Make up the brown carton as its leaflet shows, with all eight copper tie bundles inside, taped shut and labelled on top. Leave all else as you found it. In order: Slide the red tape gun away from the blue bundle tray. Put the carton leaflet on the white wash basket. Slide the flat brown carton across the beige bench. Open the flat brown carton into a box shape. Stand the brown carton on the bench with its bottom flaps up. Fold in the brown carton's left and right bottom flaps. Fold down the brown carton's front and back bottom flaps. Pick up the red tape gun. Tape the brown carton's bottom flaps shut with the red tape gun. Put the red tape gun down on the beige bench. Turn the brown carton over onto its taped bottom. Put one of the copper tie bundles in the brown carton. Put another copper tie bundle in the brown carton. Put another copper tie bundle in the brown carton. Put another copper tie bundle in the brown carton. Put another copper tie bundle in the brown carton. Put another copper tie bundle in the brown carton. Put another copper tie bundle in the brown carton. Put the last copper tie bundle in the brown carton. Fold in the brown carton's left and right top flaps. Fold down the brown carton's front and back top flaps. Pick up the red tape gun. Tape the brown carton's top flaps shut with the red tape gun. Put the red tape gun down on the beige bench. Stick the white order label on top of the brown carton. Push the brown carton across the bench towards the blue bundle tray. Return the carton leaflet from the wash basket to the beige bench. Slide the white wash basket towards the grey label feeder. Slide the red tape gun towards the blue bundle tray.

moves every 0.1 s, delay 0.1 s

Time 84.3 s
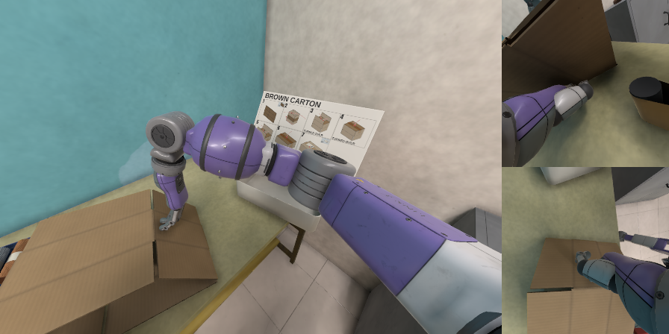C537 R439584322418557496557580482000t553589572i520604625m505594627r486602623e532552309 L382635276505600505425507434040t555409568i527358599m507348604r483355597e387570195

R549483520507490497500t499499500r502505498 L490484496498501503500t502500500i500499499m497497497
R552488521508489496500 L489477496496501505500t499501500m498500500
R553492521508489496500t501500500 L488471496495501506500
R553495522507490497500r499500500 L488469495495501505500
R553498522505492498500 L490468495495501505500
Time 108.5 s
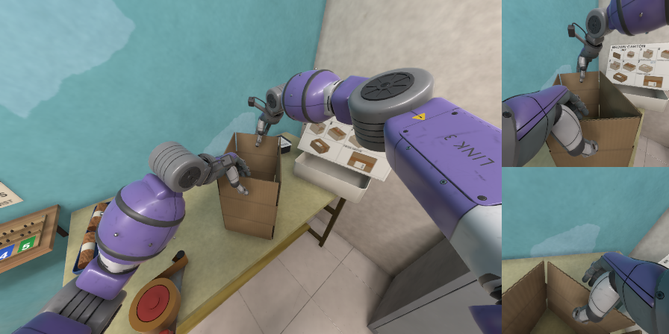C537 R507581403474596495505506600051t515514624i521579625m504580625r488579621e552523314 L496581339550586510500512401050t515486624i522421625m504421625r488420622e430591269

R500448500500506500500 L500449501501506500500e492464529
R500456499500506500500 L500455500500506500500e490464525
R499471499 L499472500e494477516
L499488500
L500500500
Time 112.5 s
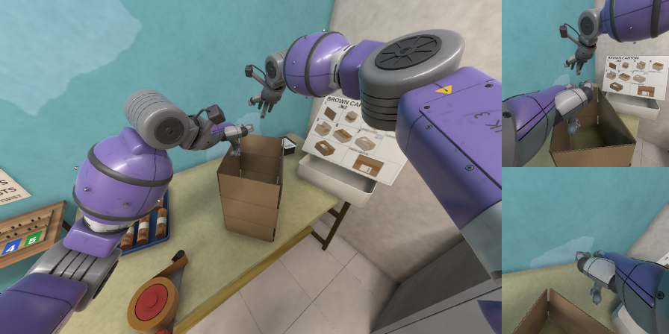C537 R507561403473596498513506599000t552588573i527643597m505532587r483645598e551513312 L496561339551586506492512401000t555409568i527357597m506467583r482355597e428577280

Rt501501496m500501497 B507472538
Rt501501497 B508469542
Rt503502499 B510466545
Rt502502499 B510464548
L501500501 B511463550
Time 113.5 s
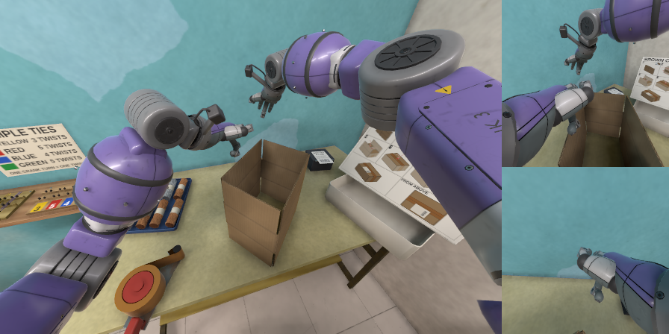C537 R507561403473596498513506599000t554591568i527644597m505533583r483645597e550513310 L496561339551586506492512401000t555409568i527357597m506467583r482355597e426577280

B511464550
B509466546
B508469542
B507472537
B507476533
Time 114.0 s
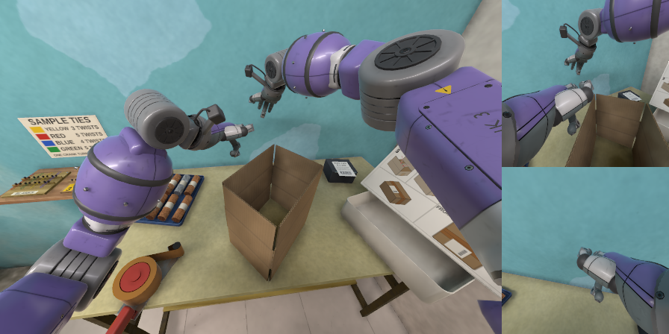C537 R507561403473596498513506599000t554591568i527644597m505533583r483645597e550513311 L496561339551586506492512401000t555409568i527357597m506467583r482355597e427577280

B506480527
B504484522
B503488515
B501493509
hold
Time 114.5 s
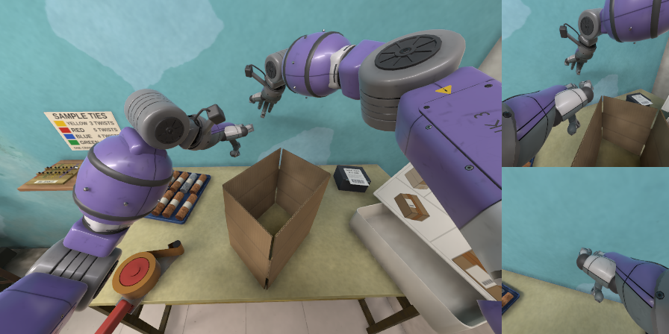C537 R507561403473596498513506599000t554591568i527644597m505533583r483645597e550513312 L496561339551586506492512401000t555409568i527357597m506467583r482355597e427577280

hold
hold
hold
hold
R506495494497501501500 L503497498506509508500
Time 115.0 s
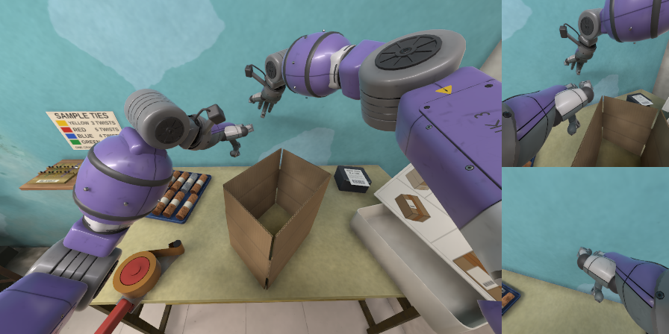C537 R507561403473596498513506599000t555591568i527644597m505533583r483645597e551513312 L496561339551586506492512401000t555409568i527357597m506467583r482355597e428577280

R511491488493502502500 L506494495513518516500
R514487485492502503500 L507492494516522520500
R515489485491502504500 L508493494516522521500
R515488485491503503500 L507493494516522521500
R515489485491503503500 L507493493516523521500
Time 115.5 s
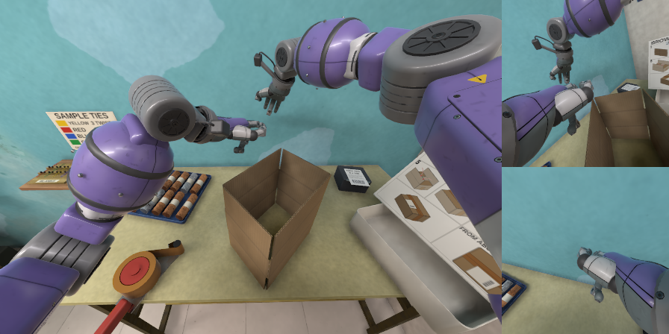C537 R513557396469594487516518597000t554591568i527644597m505533583r483645597e556510311 L498558337527595515456526414000t555409568i527357597m506467583r482355597e425571283

R513488485492502503500 L506493493516522520500
R514488485492502503500 L506494493516522520500
R514488485491502503500 L506494493516522521500
R515488486491502503500 L506495492515522520500
R515489486491502503500 L505495492515523520500
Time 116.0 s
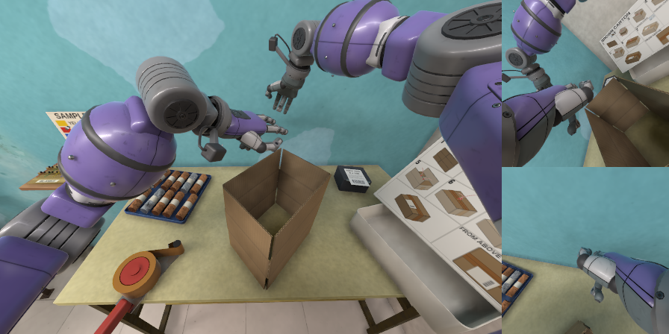C537 R520550388463590475519533592000t554591568i527644597m505533583r483645597e562507308 L500555334502593536419523446000t555409568i527357597m506467583r482355597e423561287

R515489485491503503500 L505496492515523521500
R514489485492503503500 L505495492515522520500
R514489485492502503500 L504495492516523520500
R513491485491502503500 L503496492515523520500
R512492486491502503500 L502497493515522520500
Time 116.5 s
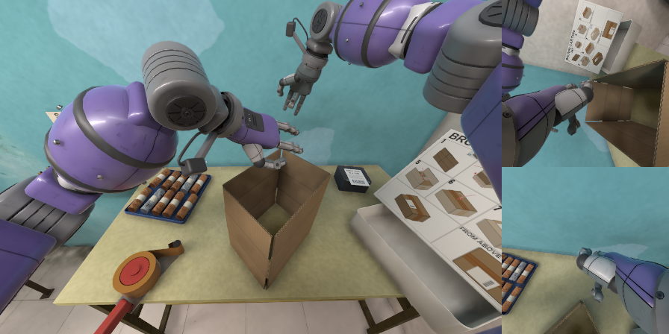C537 R527544380457583464521547586000t554591568i527644597m505533583r483645597e568505306 L502552331491578562401498487000t555409568i527357597m506467583r482355597e422553289

R513492486491503503500 L502497492515523521500
R513492486491503503500 L502496492515523521500
R511495487490503503500 L502496492515524520500
R509498488490502504500 L501497492514524520500
R508500488489502504500 L499498493514524520500
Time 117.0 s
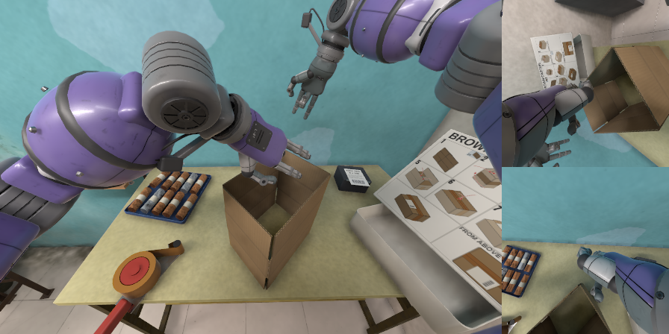C537 R533541373450574454522562576000t555591568i527644597m505533583r483645597e571504305 L503549328497555584410462522000t555409568i527357597m506467583r482355597e420545290

R508500488489503504500 L498498492514524520500
R507503489489503504500 L498497492514524519500
R506505490489503504500 L497497492514524519500
R505507490488503504500 L496498493513525520500
R504508491488503504500 L495499493513524519500
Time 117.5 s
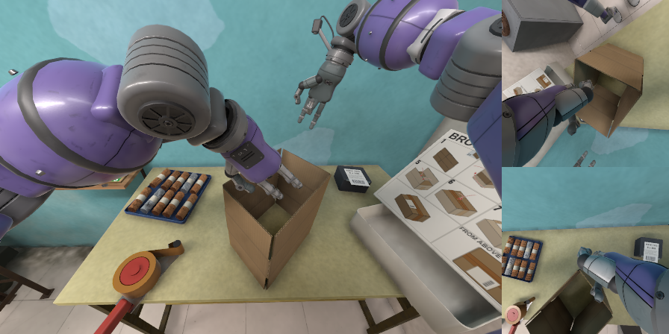C537 R536541367443560444520577561000t554591568i527644597m505533583r483645597e572507306 L503547324520535592444427540000t555409568i527357597m506467583r482355597e416538288

R504509491488503504500 L492500492513525519500
R504509490488504504500 L489501491513526519500
R503510490488504504500 L486502491512526518500
R502512491488504504500 L484503491512526519500
R501512492488503504500 L483504491512526518500
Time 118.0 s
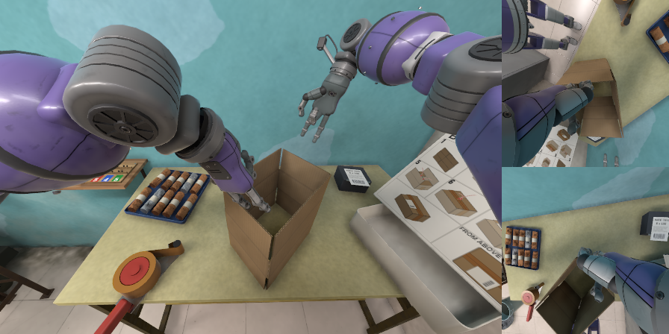C537 R538546362435542437517589542000t554591568i527644597m505533583r483645597e573513308 L499547319550526583490407536000t555409568i527357597m506467583r482355597e409534284

R502511492489503504500 L483504491511525517500
R502507494493502503500 L489503494507516511500
hold
hold
hold
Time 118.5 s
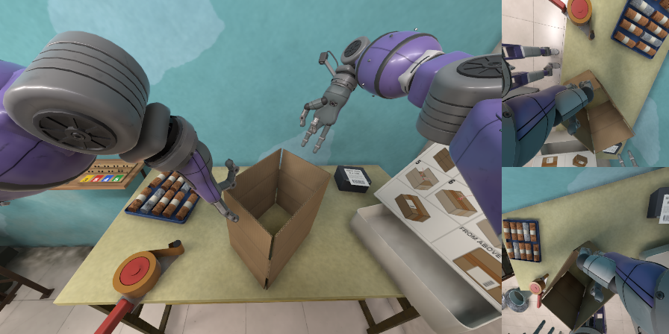C537 R538549359431531435514595530000t554591568i527644597m505533583r483645597e574517308 L494549316566528569517404522000t555409568i527357597m506467583r482355597e401534278

R490514492500499500500e514498494 L506514506
R479526483499499500500e525499489 L512527512500499500500
R473525478498499502500e523501490 L519526518501499499500
R472514480497499503500 L523515523502499498500
R472511481496499504500i500500499 L525513524503499497500
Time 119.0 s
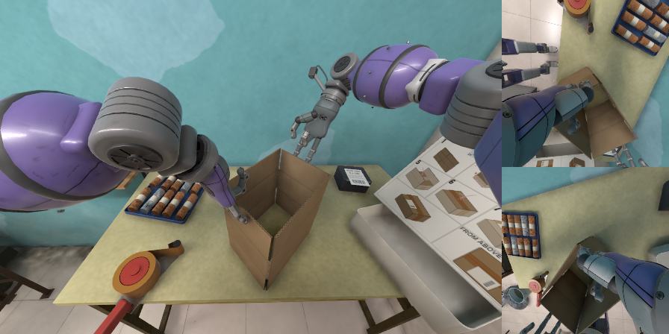C537 R530556352431528433512595528000t555591568i527644596m505533583r483645597e581517305 L500557321566527570516404522000t555409568i527357597m506467583r482355597e405538281

R474519482494499505500i500501498 L523520523503500497500r500501502
R480527485493499506500r499499501 L520528518504500496500r500502503
R486530489493499507500i500499500 L517531514505500496500r501501502
R492522494495500505500i500498502 L510523508504499497500r501500500
R497509498r502502498 L504509503r499498497
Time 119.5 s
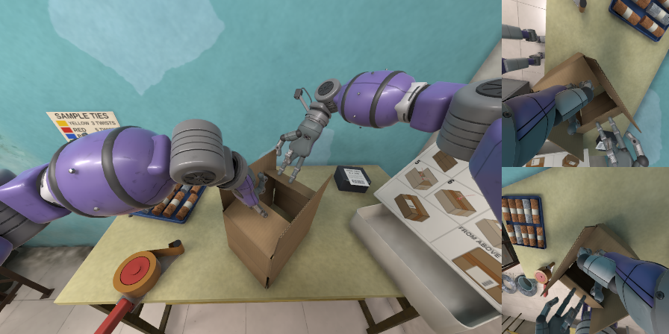C537 R520567345431517430504598519000t554591568i527644595m505533583r481643599e583523305 L510568330567520571511402517000t555409568i527357597m506467583r484355598e413547286

Ri500500501r504503497 Lr497496494
Rr506503497 Lr498495494
R500503500r507503497 L501502500r499495494
R500507500499499502500r508503497 L502507499501499499500i499501501r499496494
R501512499499498503500 L503512498501498499500r498496494
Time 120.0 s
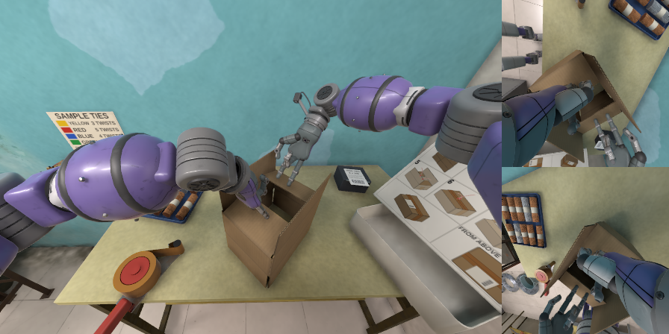C537 R520567344430516430504598518000t554591568i527644597m505533583r484645597e584524306 L511569331567519572511402516000t555409568i527356597m506467583r483354597e414548286

R500515498499498502500r502504494 L504515497i500500499r497496494
R500514498501499501500r498504494 L504515498499499500500i500499499r494496494
R498514498503499499500r494504494e502499499 L505514500497499502500r492496494
R498512497505500498500r491504494 L504513502495499504500r491496494
R498508498503500498500r491504494 L503509501
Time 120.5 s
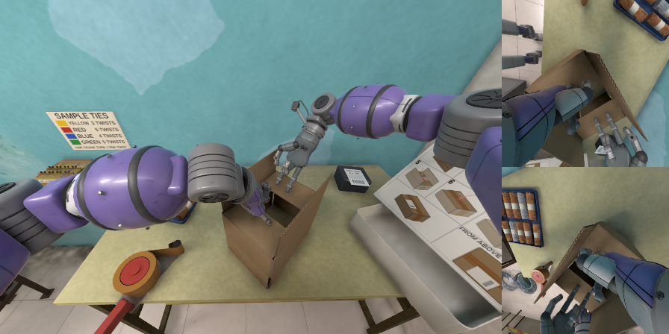C537 R519574343432517429504598520000t554591568i527644597m505533583r483645597e584526306 L513575330565522573512402518000t555409568i526356596m506467583r480354597e416551286

Rr493504494 Lr498496494
Rr497504494 Lr505495494
Rr503504494 Lr511495493
R502504501501501499500r508505494 L500503500499500501500r512495493
R501513499506501495500r511505493 L501513502494501505500r512496493
